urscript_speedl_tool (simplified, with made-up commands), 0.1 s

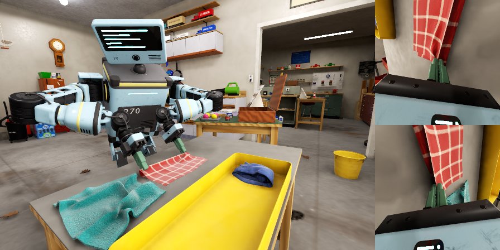R -171 276 637, 49 80 -35, 65 -60 -47, 2. L -28 276 826, 49 79 -37, -64 62 46, 2. Base. Camera 302, 0 18 98, 100 2 0

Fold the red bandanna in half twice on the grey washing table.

right: speedl(in_tool([0.002, -0.037, -0.029, 0.07, 0.02, -0.01]), a=5)
right: rq_move(216)
left: speedl(in_tool([0.003, 0.041, -0.025, -0.01, 0.05, -0.04]), a=5)
left: rq_move(233)
set_base([0.000, 0.000, 0.00])
